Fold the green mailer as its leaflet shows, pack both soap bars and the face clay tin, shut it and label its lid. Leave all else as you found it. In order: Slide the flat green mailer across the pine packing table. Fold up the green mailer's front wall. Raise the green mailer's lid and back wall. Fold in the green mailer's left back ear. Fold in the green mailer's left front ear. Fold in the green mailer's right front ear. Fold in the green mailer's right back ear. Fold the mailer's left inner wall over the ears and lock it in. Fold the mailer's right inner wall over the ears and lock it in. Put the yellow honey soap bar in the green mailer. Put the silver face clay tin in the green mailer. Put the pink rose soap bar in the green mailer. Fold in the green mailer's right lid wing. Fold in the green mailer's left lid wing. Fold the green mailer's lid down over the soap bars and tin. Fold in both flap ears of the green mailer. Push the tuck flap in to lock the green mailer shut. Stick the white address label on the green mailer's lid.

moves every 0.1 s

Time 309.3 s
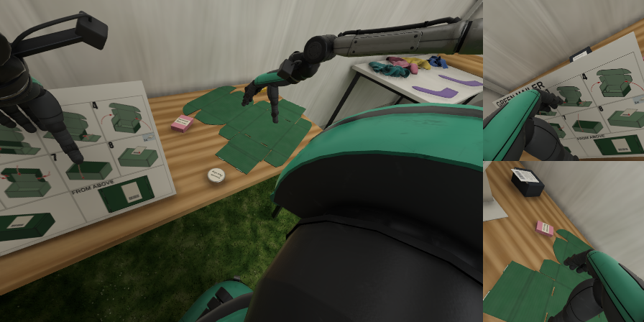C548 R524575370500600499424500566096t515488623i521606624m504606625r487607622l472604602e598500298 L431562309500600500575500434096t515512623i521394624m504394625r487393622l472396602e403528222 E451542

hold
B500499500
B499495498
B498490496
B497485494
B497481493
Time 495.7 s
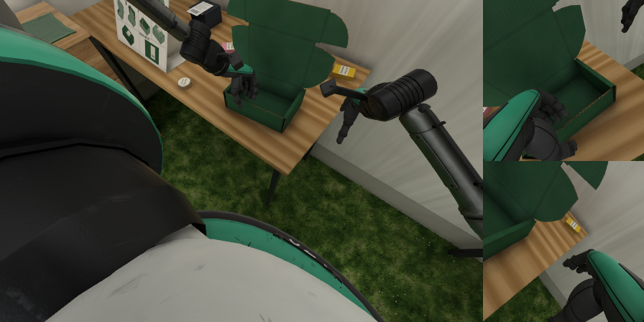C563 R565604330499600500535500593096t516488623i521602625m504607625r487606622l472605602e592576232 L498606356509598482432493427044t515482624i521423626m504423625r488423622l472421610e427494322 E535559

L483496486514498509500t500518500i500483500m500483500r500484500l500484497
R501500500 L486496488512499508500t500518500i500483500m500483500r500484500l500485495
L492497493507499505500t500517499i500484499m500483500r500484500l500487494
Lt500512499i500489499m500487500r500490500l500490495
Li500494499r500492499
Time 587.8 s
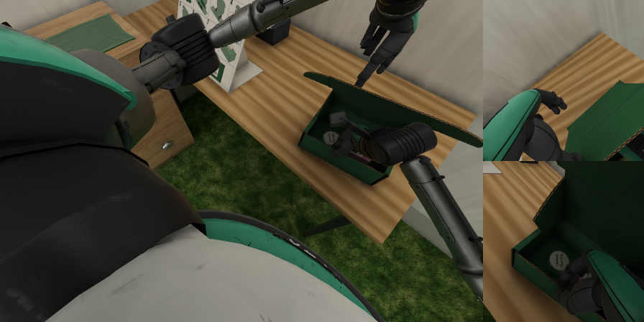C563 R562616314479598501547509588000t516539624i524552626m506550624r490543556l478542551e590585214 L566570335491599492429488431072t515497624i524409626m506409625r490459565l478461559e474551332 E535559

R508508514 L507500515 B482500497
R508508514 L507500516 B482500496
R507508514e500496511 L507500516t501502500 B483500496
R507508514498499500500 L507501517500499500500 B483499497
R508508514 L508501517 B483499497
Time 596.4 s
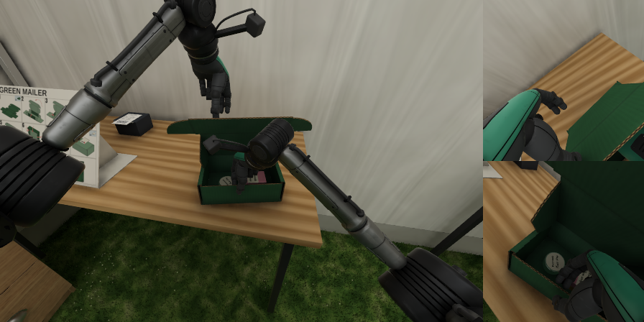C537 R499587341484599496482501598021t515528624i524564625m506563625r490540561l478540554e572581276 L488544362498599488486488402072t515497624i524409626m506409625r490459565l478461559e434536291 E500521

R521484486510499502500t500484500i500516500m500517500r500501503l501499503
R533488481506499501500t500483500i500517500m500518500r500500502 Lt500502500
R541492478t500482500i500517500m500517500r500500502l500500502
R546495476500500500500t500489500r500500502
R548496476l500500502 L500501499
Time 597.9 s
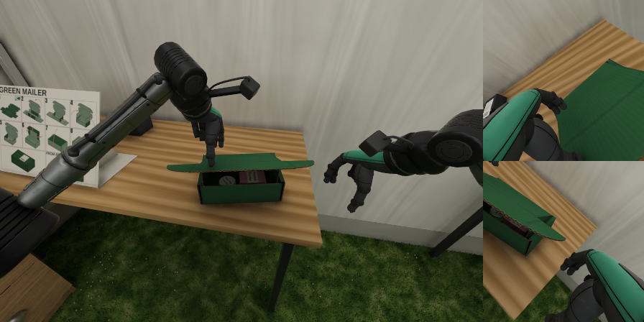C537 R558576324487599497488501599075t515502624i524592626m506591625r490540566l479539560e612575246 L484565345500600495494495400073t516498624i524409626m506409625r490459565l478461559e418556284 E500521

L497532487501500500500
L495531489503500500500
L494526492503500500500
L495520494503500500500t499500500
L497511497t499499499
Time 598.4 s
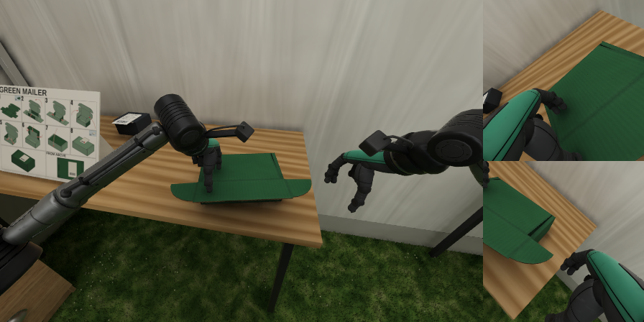C537 R558576324487599497488502599075t515502624i524592626m506591625r490540566l479539560e612575247 L482579341500600499494499400074t515498625i524409626m506409625r490459565l478461559e412565278 E500521

hold
hold
hold
hold
Lt500499501
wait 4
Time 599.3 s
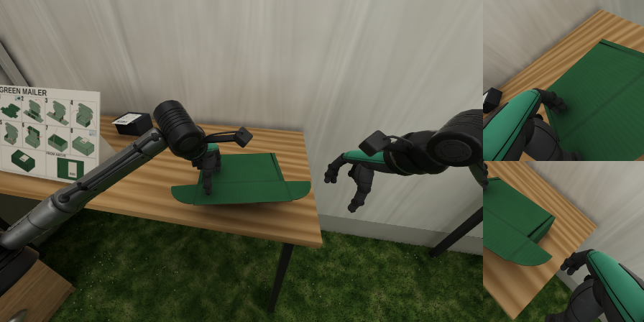C537 R558576324487599497488502599075t515502624i524592626m506591625r490540566l479539560e612575247 L482580340500600500494500400073t514497624i524409626m506409625r490459565l478461559e411565277 E500521

R486500505499500499500
R472500510 L500500499
R458500516498500499500 L500500499500500499500
R451500518498500499500 L499501499t501501500i500499500m500499500
R447500519498501498500 L497503497499499498500
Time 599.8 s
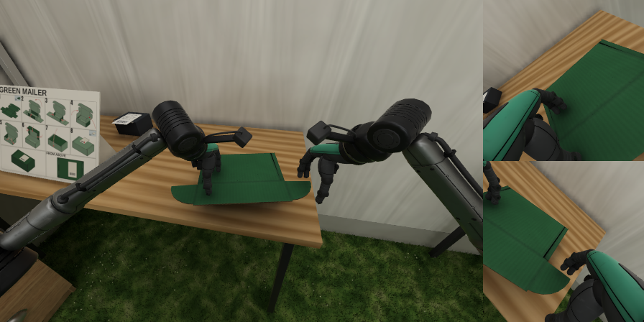C537 R540577331489599493488505599075t515502624i524592626m506591625r490540566l479539560e602576261 L482580340501600500494500400073t515497625i524409626m506409625r490459565l478461559e411565277 E500521

R449502518499501498500 L496505495498498496500
R458508515499500499500 L495507493497497495500t500502500
R471515510499500499500 L494507493497497495500
R485520505 L495507493497497495500t500501500
R495520502 L496506494497498496500
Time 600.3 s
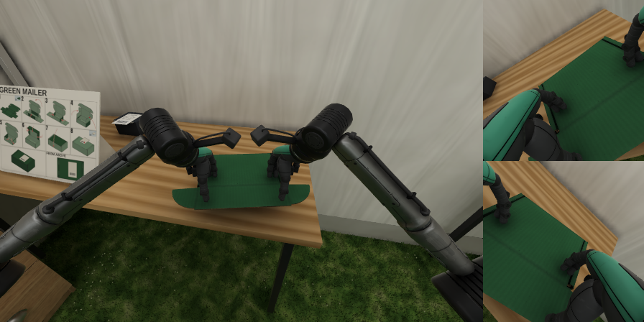C537 R524582337491599491489508599075t515502624i524592626m506591625r490540566l479539560e588576272 L480582337509600496498496400077t515499625i524408626m507405625r490459565l478461559e407568274 E500521

R500513500
Rm501502502 Lm498506501
Rm501502502 Lm498508502
Rm501503503 Lm498509502
R500511499498500500500t500502500i500498500m500501502 L499507500498499500500
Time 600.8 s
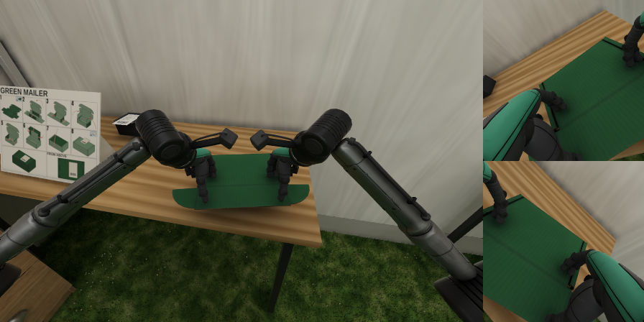C536 R523583338491599495489504599074t515502624i524592626m506590623r490540566l479539560e588577271 L479582337511599497498497400078t515499625i524408626m508404625r490459565l478461559e406569273 E500521

R500513499503500501500t500505500m500498502 L499509499503499500500m497510501
R500515499508500502500t500510500i500496500m500496501r500500497l500500498 L499512498508500501500t500499500m498506501
R500515498512500502500t500501500i500499500m500501502r499500500l501500500 L498513498512500501500t500498500m499502500
R500516498514500502500m500502503r500500501l500500501 L498513498513500500500t500490500i499504500m499505500r500500499l501500499e486506484
R500516499514499503500t500497500m500503503l500500501 L498513499514500500500t500483500i499508500m499509500r500500497l501500497e486505484
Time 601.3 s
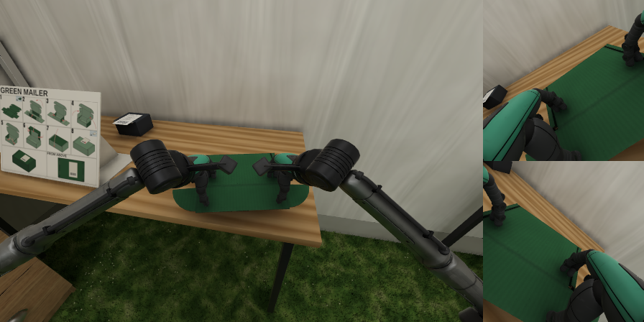C536 R523585338488597519490479597067t515506624i524589626m506587624r490540566l479539560e594582264 L479585336511598518498519402071t515494625i524411626m508405625r490459565l479461559e401571268 E500521

R500517499514499503500t500498500i500499500m501503503 L498513500514500499500i499508500
R500517500514499503500i500499500m501503503 L499513502514500499500t500489500m499510500r500500497l501500497
R500517502513498503500t500501500m501502503 L499513503514501498500t500496500i500501500r500500497l501499497
R500517503512498504500m501501503 L499513503514501498500t500499500i500498500m499506500
R500516503511498503500 L499513503513501499500t500501500m499504500r500500497l500499498
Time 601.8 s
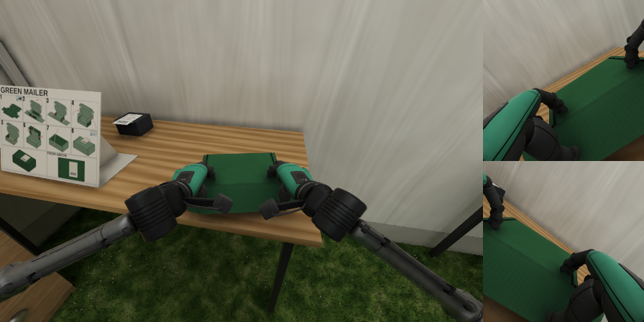C536 R523589338482586547491451587070t515505624i524588625m507592626r490540566l479539560e600587250 L479588337514588544498545411061t515489625i523415626m507409625r490459560l479460554e396574259 E500521

R500513503506498502500m501498502 L499510504508501500500t500503500i500497500r499499498
R500509503499499501500t500499500i500501500m500497501 L499508504502500500500t500504500i500498500m500502501r499499499l499499500
R501506503493500499500m500495500 L499505503496499500500t500505500i500497500r500500501l500500501
R500504502489501498500i500502500m500494500 L500503503491499501500t500506500i500497500m500499501r500502503
R500503503484501497500m500493500 L500501503486499501500t500506500i501496500r500501506l501502504
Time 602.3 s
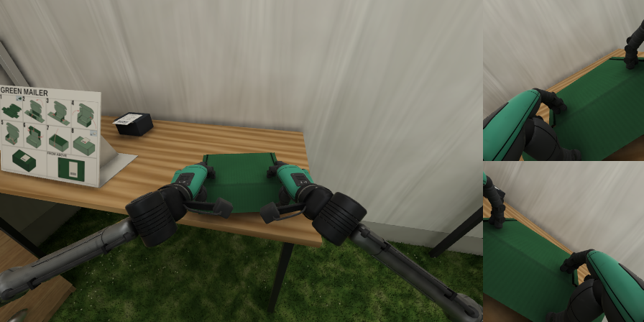C536 R523589338482588544491453588073t515504624i524590626m507595626r490540566l479539560e601587249 L479588337514589543498544410070t515495625i523411626m507409625r490460561l479460555e395575258 E500521

R500501503481501497500t500504501i500499500m499499500 L500500503482499501500t500505500m499498501
R501501502479501496500t500509501i500496500m499497500r500500498l500500498e489489528 L500499503481499502500
R501501502479501496500t500512500i500494500m499496500r500500497l501500497 L500499503480499502500r500500502l500500502
R501501503479501496500t500511499m499494500 L500499504481499502500r500500501e513490520
R501501503481501497500t500508499i499495500m499492500r500500497l501501497 L500499504482499502500e512490518
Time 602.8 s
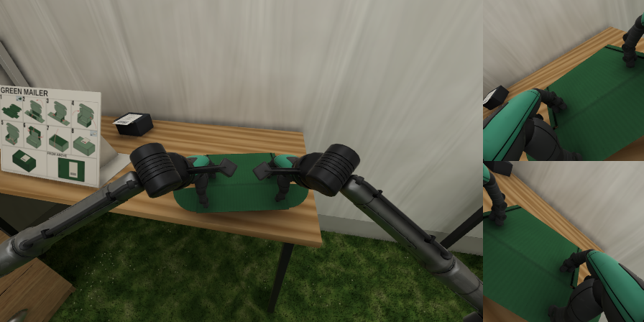C536 R523585338488598516490483598061t515515624i524587625m508596624r490540563l479539557e595582262 L479585336511598515498516401076t515499625i524408626m507407625r490460566l479461559e401571267 E500521

R501504502486501498500t500490500i500502500m499492501r500500502l500500502 L500502503488500501500m498502501l500500501
R501507500i500504500m498492501r500500502
Ri500505500m498491502l500500503
Ri500502500m498490502r500500502 Lm498501502
R502508500496499499500t500497500i500502500m498491502l500500501 L499506502497500501500m499501501
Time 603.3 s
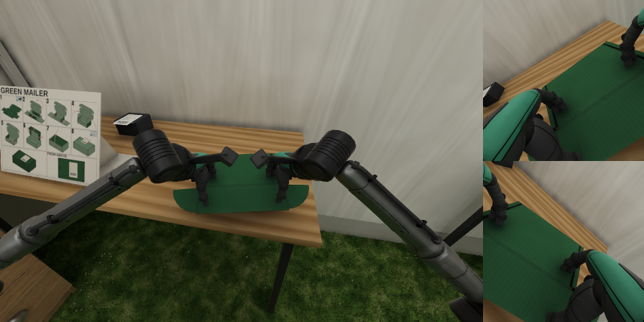C536 R523585338489599510490489599073t515504624i524590625m507595625r490540566l479539559e592581266 L479584336510599510498510401075t515499625i524408626m506408625r490460566l478461560e403570270 E500521

R505507501496493497500m498490502 L496504502497506503500t500497500m500503501
R507505502497488495500t500498500i500501500 L494502503498512504500t500491500i499503500m500505500r500499498l501499498
R509503503497484494500m498490501 L492500503498516505500t500485500i499507500m499508500r500500497
R509502504497482494500m498491501 L492498503499517506500t500503500i500499500m499499501r500500501l500500501
R509500504497482493500 L493495504500518506500m499496501l500500501
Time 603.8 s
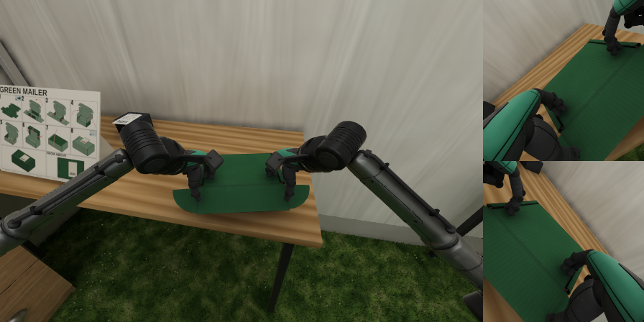C537 R526584339496600508464491593072t515502624i524592625m506588626r490540566l479539560e595577266 L476583337503600507473507404066t515492625i524411626m506411626r490460565l479461559e400567268 E500521

R509498504498482493500m499496501 L493494504500518506500r500500502l500500501
R508497505499482493500 L494493504500518506500
R508495505499482494500m500501500 L494493504500518506500
R506493505500481494500m500503499 L494493504500518506500m500500499
R505493505500482494500m501504499 L494494504500518506500
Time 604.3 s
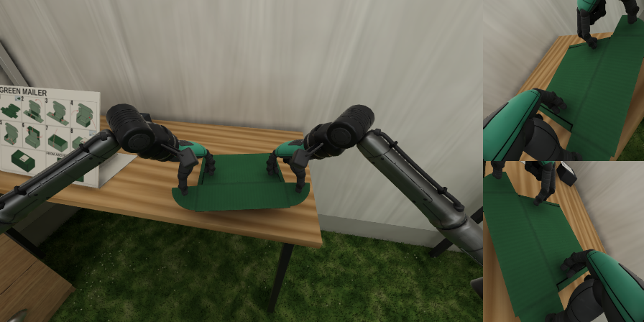C537 R530581341506600508435498576072t515502624i524592625m505587626r490540566l479539560e597572268 L472580339494600507443503418075t515498625i524408626m506408625r490460566l479461559e397563268 E500521

R504494505500483494500m501505499 L495494504500517506500
R504495505500484494500m501504500 L496495504500515505500
R503495504501489496500 L497495504501511503500
R501496503501495499500i500499500 L499495503501506501500t500499500i500501500m500501501
R501496503502498503500 L499496502503502497500t500497500m500503500r500500499
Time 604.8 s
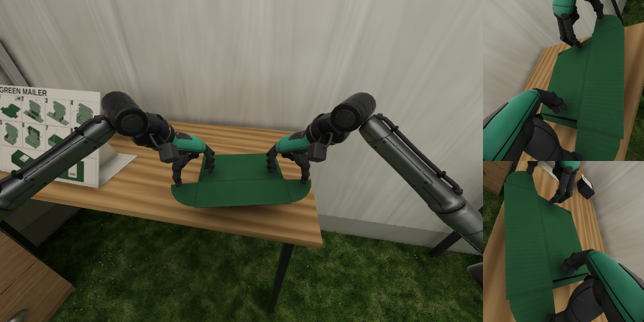C537 R531578343510599511421502561074t515502624i524591625m506591626r490540566l479539560e596569271 L471577341490599510427500431074t515498625i524409626m506408625r490460566l479461559e398560270 E500521

R501496503504498507500t500502500i500497500m500498500 L499496502505501494500t500500499r500499500
R502497502506498510500t500504500i500498500r500500499 L498497502507501491500t500497500r500499500
R501498502507500512500t500513500i500494500m500494499r500500498l500500498 L498497503509501489500t500485500i499508500m500508500r500500498l500500498
R500497503507503513500t501522499i499490500m500490499r500500497l501500497 L499497502509498487500t500499500i500499499m501501500r500501500l501500500
R499497502506506514500t501518499i499490500m500490499r500500497 L500496502507494487500t500491500i500503500m500505500r500500499l500500499e488504483
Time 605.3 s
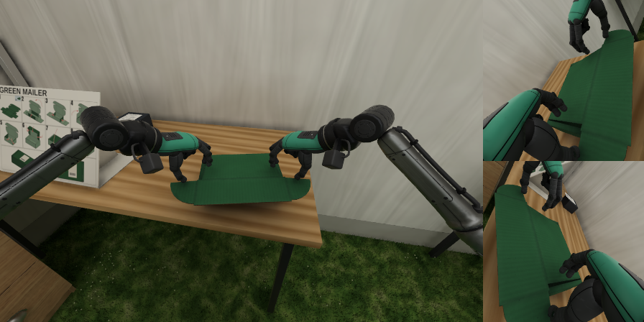C537 R531576345491597522424479561049t515518624i523582625m506583625r491540564l479539558e600573265 L471575343509597524430523432062t515490625i523412625m506414625r490460565l479461559e392563262 E500521

R498496502505508513500t500494500i500501500m500501501r500500502l500500502 L502496502505491488500t500504500m500499501r500500501l500500501
R497496502504510511500i501503500m500502501r500500502l500500502 L503495503504490489500t500501499i500503500m500501500
R496495503502511510500t499484500i501504500m500504500 L504495503503489490500i500502500
R496495503501511509500t500490500r499500501 L503495503503489492500t500501500
R496496501501509506500t500493499i500501500 L503496502502491495500
